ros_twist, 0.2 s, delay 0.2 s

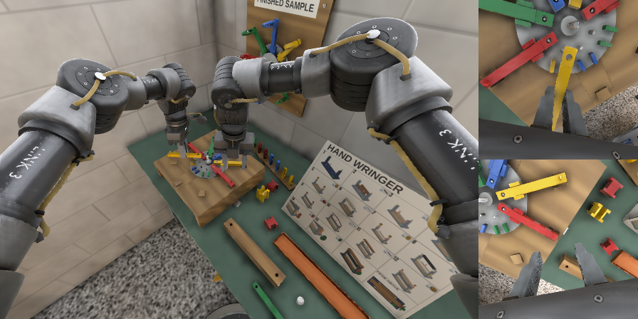R 541 14 197, 0 0 -100, -7 -100 0, 46. L 650 208 144, -13 0 -99, -99 6 13, 13. Base. Head 0 47. Camera 130 0 666, 68 0 -73, 0 -100 0

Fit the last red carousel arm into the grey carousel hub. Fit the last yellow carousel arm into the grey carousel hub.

right_twist: {linear: {x: 0.000, y: 0.000, z: 0.000}, angular: {x: 0.00, y: 0.00, z: 0.00}}
right_gripper: {position: 0.046}
left_twist: {linear: {x: -0.003, y: -0.003, z: -0.009}, angular: {x: 0.00, y: 0.00, z: 0.00}}
left_gripper: {position: 0.000}
cmd_vel: {linear: {x: 0.000, y: 0.000}, angular: {z: 0.00}}
head: {pan: 0.00, tilt: 0.00}
